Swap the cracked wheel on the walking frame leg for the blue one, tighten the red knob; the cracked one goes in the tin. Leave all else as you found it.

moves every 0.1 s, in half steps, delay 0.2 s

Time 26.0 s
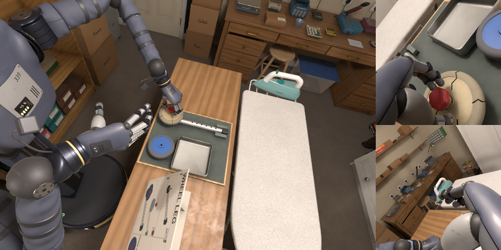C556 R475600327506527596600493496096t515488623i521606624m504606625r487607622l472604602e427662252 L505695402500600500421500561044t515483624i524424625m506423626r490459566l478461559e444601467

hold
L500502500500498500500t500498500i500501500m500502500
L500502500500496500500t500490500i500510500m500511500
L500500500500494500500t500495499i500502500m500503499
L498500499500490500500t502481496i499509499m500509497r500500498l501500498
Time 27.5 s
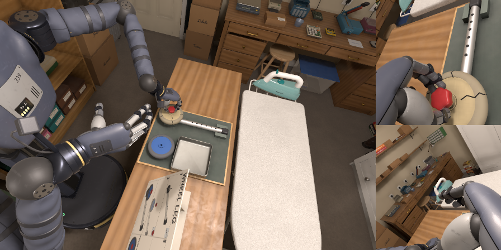C556 R475600327506527596600493496096t515488623i521606624m504606625r487607622l472604602e428662252 L506695402500600499412499452028t514474624i524431625m506431625r490459559l479459553e451614460

L501500498502406501500t505472490i498514496m500514495
L502500501502406501500t504473491r499499499e529526440
L502500501500406500500t504474491i498513496m500513495
L500500500500406500500r500499499
L500500500502418501500e516512457
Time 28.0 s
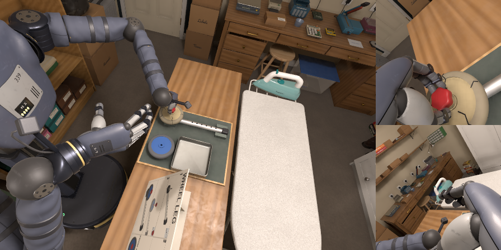C556 R475600327506527596600494496096t515488623i521606624m504606625r487607622l472604602e427662252 L506695402500600500483500401029t514474624i524430625m506431625r490458556l478458551e461621443

L500500500502454501500t504470489i498515495m500515494
Lt504467487i497517495m500517493
Lt505466487i497518495
Lm499517493
Lt503477493i499512497m499511496
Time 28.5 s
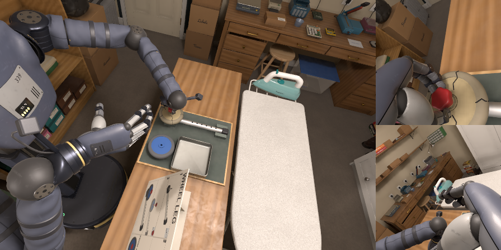C556 R475600327506527596600494496096t515488623i521606624m504606625r487607622l472604602e428662252 L506695402500600500530500405029t515474624i524430625m507431625r490457556l478458551e465625435

L500500500500504500500t500494499i500503499m500503499
L500500500500520500500t500501500i500499500m501499500
L500500500500558500500t500502500i500498500m501498500
L500500500500592500500t500503500i500497500m500497500e488472541
L500500500500606500500t500506500i500495500m500495500r500500501l500500501
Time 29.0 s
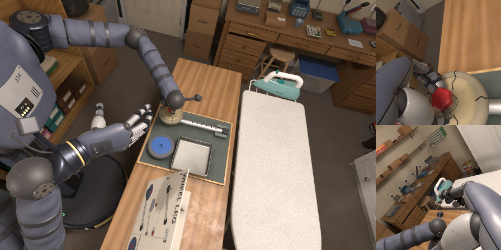C556 R475600327506527596600493496096t515488623i521606624m504606625r487607622l472604602e428662252 L506695402500600500518500402032t515476624i524429625m507429625r490457556l478458551e464624436

L497500500499608502500t500507500i500495500m500494500r500500503l501502503e472466562
L497500500499606502500t500505500i500498500m500497500r500501503l501502505
L497498500498606499500t500502500r500502506l500501504e457470570
L497500500498608499500r500501504l500501502
L499500502498608499500t500499500r499500504l500500502e443478568
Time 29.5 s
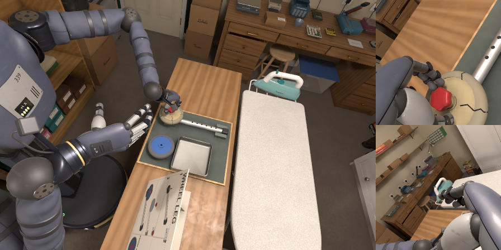C556 R475600327506527596600493496096t515488623i521606624m504606625r487607622l472604602e427662252 L506695402499600500426500433045t515483624i524423625m507423625r490458559l479460555e458616451

L499500502498606499500r500500502
L500498503497602500500r500500502l500500502
Re501500498 L500500503499588502500r500500502e472468524
L502498501497574500500l500500502
L504498501498562499500r500501501l501500501e507450490
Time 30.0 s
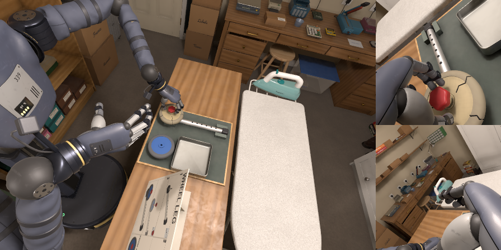C556 R475600327506527596600493496096t515488623i521606624m504606625r487607622l472604602e427662252 L505695402499600501402499519044t515483624i524424625m507423625r490459564l478460558e444609468

L506498502498534499500r500501501
L504496501498510499500
hold
hold
L502502501500496500500t500495500i499505500m500505500
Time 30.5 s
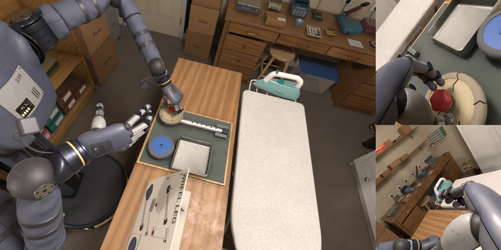C556 R476600327506527596600494496096t515488623i521606624m504606625r487607622l472604602e428662252 L506695402500600500420500560044t515483624i524424625m507423625r490460566l479461559e444600467

L503502502500494500500t500488500i499512500m500512500e495512506
L502500501500494500500t500496500i500502500m500502500e496512505
L499500502500490500500t501483496i499507498m499507497r500500498l500500499e496514505
Re502502501 L497502500502466501500t503467488i498514495m499514494r500500497l500500497
L498500499502440501500t505459482i498521493m499520492r500500497
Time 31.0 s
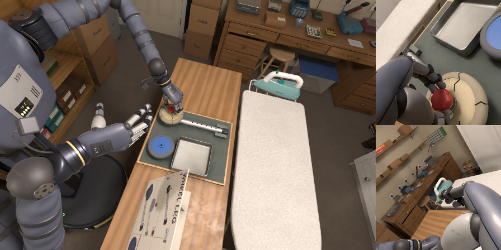C556 R475600327506527596600494496096t515488623i521606624m504606625r487607622l472604602e427661252 L506695402500600500417500556033t515477625i524429626m507429626r490460566l479461559e443602468

Re506500502 L502498501500424500500r500500497l501500497e506536495
L503500500500410500500t506461482i497523493m499522492r500500497
L501500498501398498500r500500497l501499498e547528453
L503500500501392498500i496522493m500521492r500500497l500500498
L503500500502392501500t505463484i497520493m500519492l500500498e558522431
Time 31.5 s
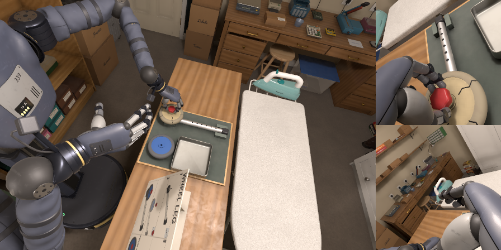C556 R475600327506527596600493496096t515488623i521606624m504606625r487607622l472604602e428662253 L506695402500600500400500493028t515474624i524431625m505430625r490460561l479460555e445611467

L502500501502392501500t504466486i498518494m500517493r500499497l500500498
L500500500502392501500t504469488i498517495m500515494l500499498e547528425
L500500500502392501500t504471490i498515496m500514495
L500500500502394501500t503473491i498514496m500513495r500499499l500499499e531528434
L500500500502394501500t503474491l500499499
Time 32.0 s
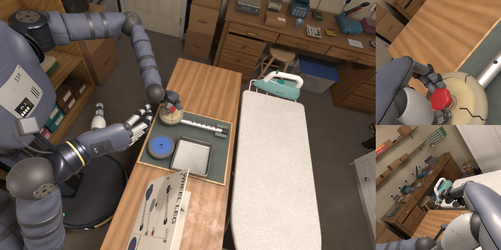C556 R475600327506527596600493496096t515488623i521606624m504606625r487607622l472604602e428662253 L506695402501600499456500410029t515474624i524431625m506430625r490459557l479460552e459619449

L500500500502404501500t503475492i498513497m500512496r499499499e519516450
L500500500500444500500t503474491i498513496r499499499
L500500500500482500500t503471490i498515496m499514495r499498499
Lt504469489i498517495m499515494
Lt504468488m500516494
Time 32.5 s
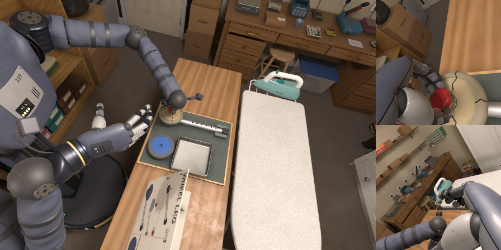C556 R476600327506527596600494496096t515488623i521606624m504606625r487607622l472604602e428662253 L506695402500600500529500404029t515475624i524431625m506430625r490458556l478458551e465624435

Lt502477493i498512497m500511496
L497500500500504500500t501493498i499503499m500503499
L499500502500516500500t500501500i500499500m499499500r500501500
L500500500500554500500t499502500i500498500m500498500
L500500500500592500500t499503500i500497500m500496500e487470542
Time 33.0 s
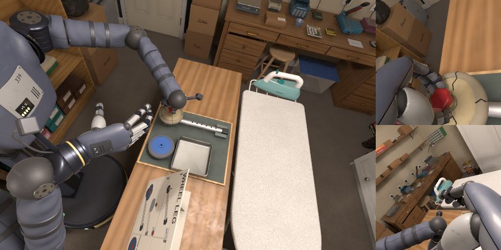C556 R475600327506527596600494496096t515488623i521606624m504606625r487607622l472604602e428662253 L506695402500600500530500404030t515475624i524431625m506430625r489457556l478458551e465624435

L499500502500606500500t499505500i500496500m500496500
L497500500500606500500t499507500i500495500m500494500r500501502l500501501
L497500500497606500500t500504500i500497500m500497500r500502506l501502505e464466570
L500498500497608500500r500501505
L500498500500608500500l500501503
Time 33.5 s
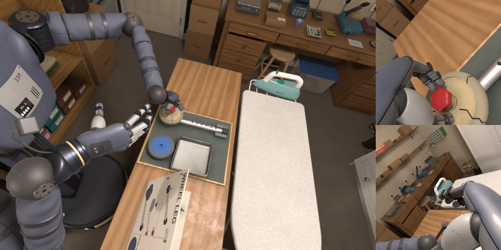C556 R475600327506527596600493496096t515488623i521606624m504606625r487607622l472604602e428662253 L506695402500600500443500418044t515482624i524424625m506423625r490459557l478459551e460618447

L499498502498606499500r500500502l501501503e444478566
L499500502498606499500r500500502
L499500502498604499500r500500502l501501502e453472547
L500500503497588500500r500500502l500500502
L503498502497574500500r500500502
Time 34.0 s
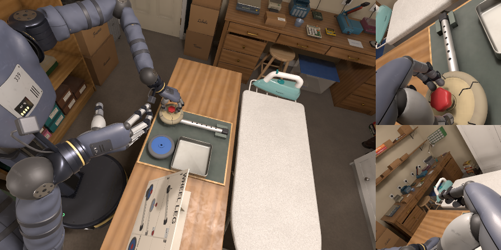C556 R475600327506527596600493496096t515488623i521606624m504606625r487607622l472604602e427662253 L505695402499600501400499507045t515483624i524424625m506423625r490459563l479461557e446611465

L503500500497564500500r500500502e506452492
L504496501498538499500
L506496502500512497500
L502500501500502500500
hold
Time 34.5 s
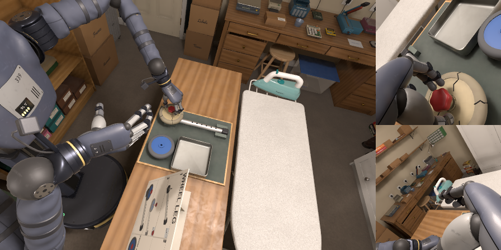C556 R476600327506527596600494496096t515488623i521606624m504606625r487607622l472604602e428662253 L506695402500600500420500559045t515483624i524424625m506423625r490460566l479461559e444601467

hold
L500500500500498500500t500497500i500503500m501503500
L500500500500496500500t500489500i500512500m501512500e495514506
L500500500500494500500t500495500i500505500m500506500e490518510
Re502500497 L499500502500490500500t501489498i499505499m499505498r500500499l500499499e490522510
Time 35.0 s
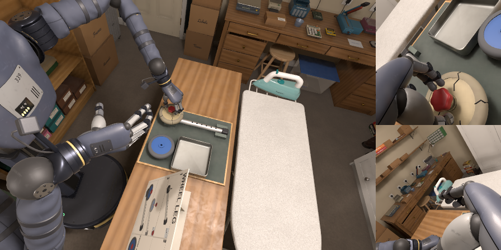C556 R475600327506527596600494496096t515488623i521606624m504606625r487607622l472604602e428662253 L506695402500600500419500559041t515481624i524426625m506425625r490460566l479461559e444601467

L497502500500464503500t502474492i498511496m499511495r500500497l500499498e487538515
L500502500502436501500t505460484i498519494m499519492l501500497
L500500500501422498500t505460483i498520493m500520492r500500497l501499497
L502500501501408498500t505460482i497522493m500521492r500500497e529528474
L503500500500396500500m499522492l501499498
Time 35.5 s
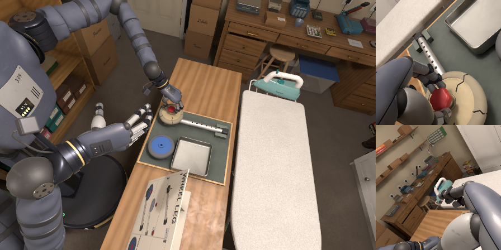C556 R475600327506527596600493496096t515488623i521606624m504606625r487607622l472604602e428662252 L506695402499600500404499528029t515474624i524431625m506430624r490460563l479461557e442609469

L503500500500392500500r500500497l500500498
L503502500503392500500t506462483i497520493m499521491l500500498e559528426
L502502501503392500500t505465485i497518494m500518492r500499497l500500498
L500502500502392501500t505468488i497516495m500516494l500499498e547524425
L500500500502392501500t504471489i497515495m500515494r500499498
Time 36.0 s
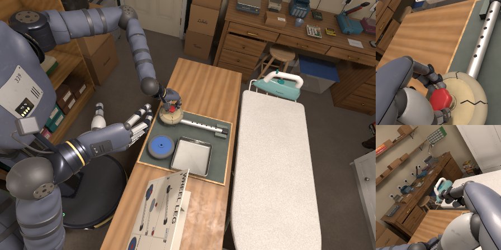C556 R475599327506527596600493496096t515488623i521606624m504606625r487607622l472604602e428661252 L506695402500600500424500435028t514474624i524432625m506430625r490459559l479460553e453617457

L500500503502392501500t503472491i498514496m500514495r500499498l500499499
L499500502502394501500t503473491l500499499e522526442
L497500500502408501500t503473491m500513495r500499499e521502451
L498500499500448500500t503473491i498513496
L498500499500484500500t503470490i498515496m500514495
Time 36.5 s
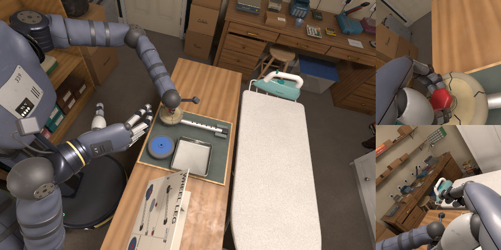C556 R476600327506527596600494496096t515488623i521606624m504606625r487607622l472604602e428662252 L506695402500600500516500401029t515475624i524432625m506430625r490458556l478458551e463625439

Lt503468488i498516495m500516494
hold
L500500500500502500500t502478493i498511497m499511496
L500500500500506500500t500495499i499502499m500503499
L500500500500518500500t500501500i500499500m500499500
L500500500500552500500t500502500i500498500m500498500
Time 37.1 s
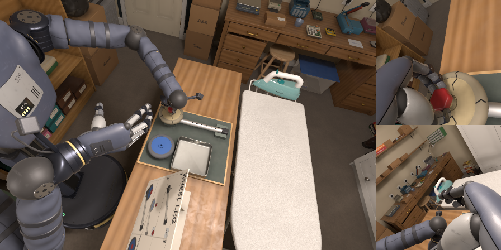C556 R475600327506527596600494496096t515488623i521606624m504606625r487607622l472604602e428662252 L506695402500600500531500405029t515475624i525432625m506430625r490458556l478458551e465625435

L500500500500582500500t499503500i500497500m500497500e487476538
L499500502500592500500t499506500i500495500m500495500r500500501l500500501
L497500500498594499500t500507500i499494500m500494500r500500503l500502504e478468553
L497500500498594499500t500504500i499497500m500498500r500501504l500501503
L500500500500594500500r500502507l501502505
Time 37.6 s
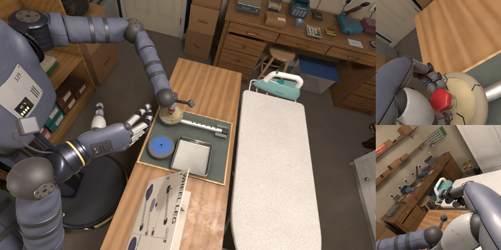C556 R475600327506527596600494496096t515488623i521606624m504606625r487607622l472604602e427661252 L506695402499600500476500403038t515479624i525427625m506426625r490458556l478458551e462620443

L500500500500592500500r500501504l500500503e460476562
L499498502498592499500r500500503l500500503
L499500502498594499500r500500502l500500502e450474562
L499500502498594499500
L499498502497592500500r500500502
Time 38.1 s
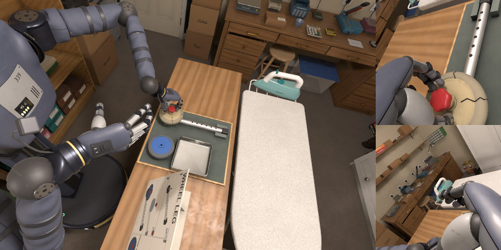C556 R475600327506527596600494496096t515488623i521606624m504606625r487607622l472604602e427661252 L506695402500600500409500459045t515483624i524424625m506424625r490459563l478460557e452613459

Re500500500 L500500503499588502500r500500502l501500501e469472529
L503500502498574499500
L503498500498562499500l500501501
L502498501497554500500l500501501e516448482
L504496501498534499500
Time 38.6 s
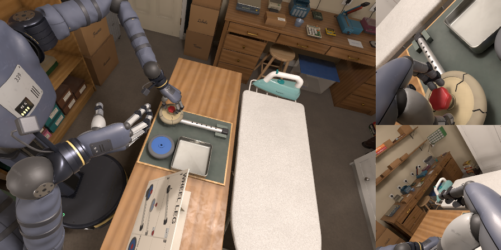C556 R475600327506527596600493496096t515488623i521606624m504606625r487607622l472604602e428662252 L505695402499600501407499536045t515483624i524424625m506424625r490459566l479460559e442606469

hold
hold
hold
L499500502500498500500t500493500i500507500m500508500
L500500500500496500500t500497500i500503500m500503500e496514505
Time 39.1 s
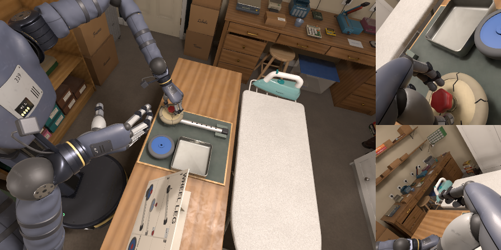C556 R475600327506527596600494496096t515488623i521606624m504606625r487607622l472604602e427662252 L506695402500600500423500564045t515483624i524424625m506424625r490459566l479461560e445599466

L500500500500494500500t501488498i500505499m500505498r500500498l500500499e494518508
L500502500500490500500t500498500i500503500m500503500r500501500l501500500e488524513
Re506502502 L498502499500468503500t500502500i500504500m500504500e480552520
Re503502502 L498500499502444501500t500501501i500499501m500499501e479568519
L500500503501428498500t502482496i499506498m500507497r500499498l500500499
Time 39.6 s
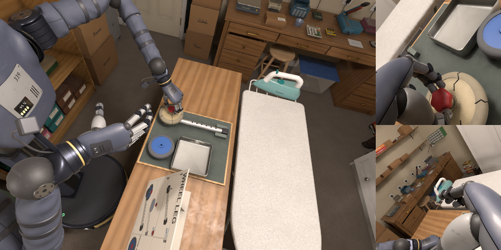C556 R475600327506527596600494496096t515488623i521606624m504606625r487607622l472604602e427662252 L506695402500600500421500561033t515477624i524429625m506429624r490459565l479461559e443603468

L500500503501414498500t503466489i498514496m499515494r500500497l500500497
L500500500500408500500t505459482i497521493m499521491
L503500500500406500500r500500497l501500497e547522453
L503500500501406498500t505460482i497523493m500522491r500500497
L503500500503406500500t504460482l501500498
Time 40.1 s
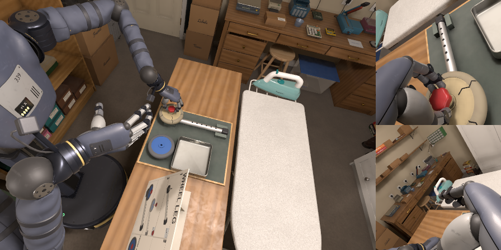C556 R475600327506527596600493496096t515488623i521606624m504606625r487607622l472604602e428662253 L506695402500600500400500493029t515474624i524431625m506430625r491460564l479461557e444616467

L502500501502406501500t504461483i498522493r499500497l500500498e550516435
L500500500502406501500t504463484i498520493m499520492l500500498e548508431
L500500500502406501500t503467487i498517494m499518493r500499497l500500498
L500500500502406501500t503470489i497515495m499516494l500499498
L499500502502406501500t503472490i497514496m499515495r500499498e523524445
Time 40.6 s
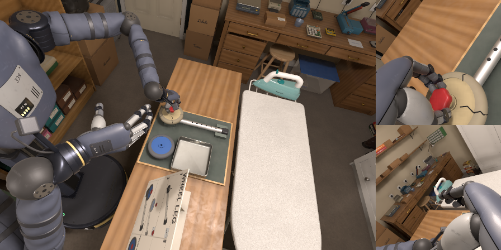C556 R475600327506527596600494496096t515488623i521606624m504606625r487607622l472604602e428662253 L506695402500600499443500418028t515474624i525432625m507430625r490460559l479461554e457621450

L499500502500406500500t503474491i498513496m499514495r499499499l500499499e522510449
L497500500500422500500r499499499l500499499e519492460
L498500499502460501500r500499499
Lt503471490i497515496m500516495r500499499l500499499
Lt503469489i497516495m500517494r500498499
